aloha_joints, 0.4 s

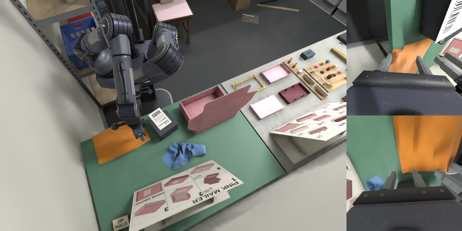R joints -57 69 -55 90 45 47 69, 507 -11 905, 11 3 -99, -97 -23 -11, 46. L joints -13 69 29 128 49 -68 67, 378 -31 856, 61 -12 -78, 79 21 58, 67. Torso joints 562. Base. Camera 857 116 1754, -45 6 -89, 19 98 -3
[-0.233, 1.201, 0.503, 2.239, 0.855, -1.186, 1.176, 0.61, -0.990, 1.209, -0.955, 1.576, 0.781, 0.815, 1.198, 0.42, 0.562, 0.000, 0.000, 0.000]

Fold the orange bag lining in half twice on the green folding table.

[-0.239, 1.218, 0.501, 2.242, 0.846, -1.199, 1.192, 0.45, -0.990, 1.209, -0.955, 1.576, 0.781, 0.815, 1.198, 0.42, 0.562, 0.000, 0.000, 0.000]
